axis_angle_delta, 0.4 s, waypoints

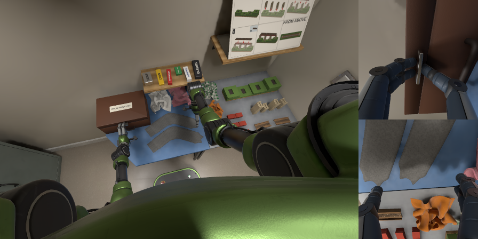R 501 -222 102, 0 0 -100, 100 0 0, 126, tips 0 -75 146, 12 74 147, -12 74 147. L 534 258 122, 100 0 -9, -9 0 -100, 6, tips 0 11 144, 12 -11 145, -12 -11 145. Base. Camera 92 -14 1027, 40 -10 -91, -24 -97 0

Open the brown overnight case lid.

right position: 0.0 0.0 0.0
left position: 0.1 -0.1 1.1; rotation: 0.14 0.99 0.03 1.3; gripper: 0.8; thumb: 0.0 0.4 0.2; index: 0.0 -0.2 0.2; middle: 0.0 -0.2 0.2
base: 0.0 0.0 0.0
